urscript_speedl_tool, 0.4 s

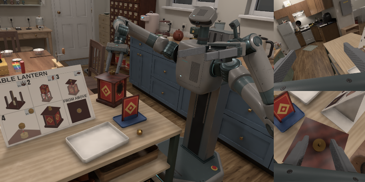R -128 425 1199, -18 82 -55, -95 0 31, 57. L 196 178 693, -90 7 -42, -40 19 90, 128. Base. Camera 626, 2 42 91, 100 -4 0

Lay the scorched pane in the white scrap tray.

speedl(in_tool([0.000, 0.001, 0.000, 0.00, 0.00, 0.00]), a=5) # right
rq_move(210) # right
speedl(in_tool([0.000, 0.000, 0.000, 0.00, 0.00, 0.00]), a=5) # left
rq_move(0) # left
set_base([0.000, 0.000, 0.000])
